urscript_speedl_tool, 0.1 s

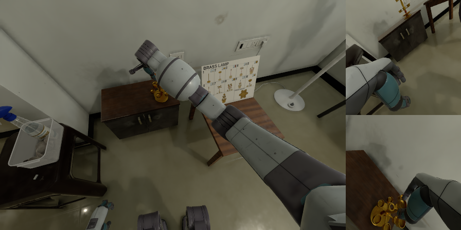R -122 552 633, 24 96 12, -43 -1 90, 16, tips 21 33 153, 23 82 155, 9 56 79. L -340 878 -87, 0 100 -1, 12 -1 -99, 45, tips 21 -25 153, 30 -91 154, 6 -91 154. Base. Head -7 58. Camera 1214, 0 85 53, 100 0 0

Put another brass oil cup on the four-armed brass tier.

speedl(in_tool([0.008, 0.004, 0.049, -0.05, 0.02, 0.01]), a=5) # right
rq_move(254) # right
set_thumb([0.000, 0.000, 0.000]) # right
set_index([0.000, 0.000, 0.000]) # right
set_middle([0.000, 0.000, 0.000]) # right
speedl(in_tool([0.000, 0.000, 0.000, 0.00, 0.00, 0.00]), a=5) # left
rq_move(157) # left
set_thumb([0.000, 0.000, 0.000]) # left
set_index([0.000, 0.000, 0.000]) # left
set_middle([0.000, 0.000, 0.000]) # left
set_base([0.000, 0.000, 0.00])
set_head([0.00, 0.00])
